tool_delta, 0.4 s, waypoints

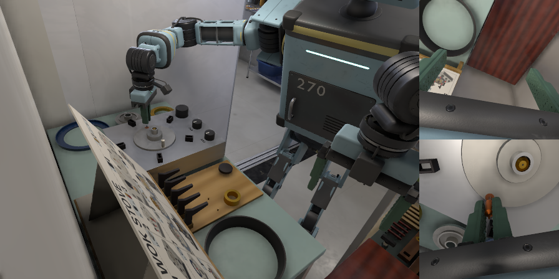R -182 498 778, 0 100 0, -16 0 -99, 10. L 258 327 295, 0 100 0, 75 0 -66, 110. Base. Camera 1426, 4 59 81, 100 -8 0

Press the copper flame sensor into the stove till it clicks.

R499500509500500500490 L500500500
